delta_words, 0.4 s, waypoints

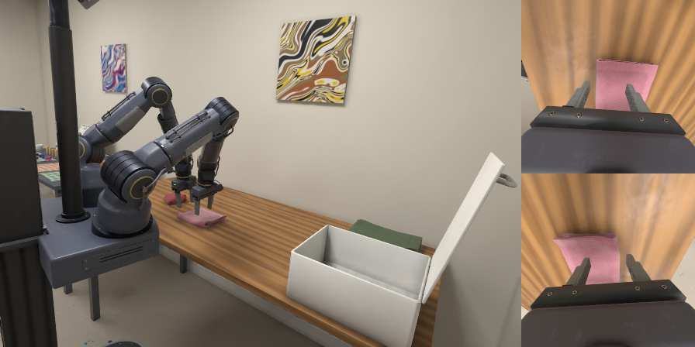R -219 463 1197, -7 98 17, -56 10 -82, 67. L -314 462 1264, 7 99 8, 56 -10 82, 66. Base. Camera 550, 2 23 97, 100 -8 0

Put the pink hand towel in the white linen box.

R right 7 down 61 away 4 ccw 1 L right 5 down 61 away 2 ccw 1 B500500500
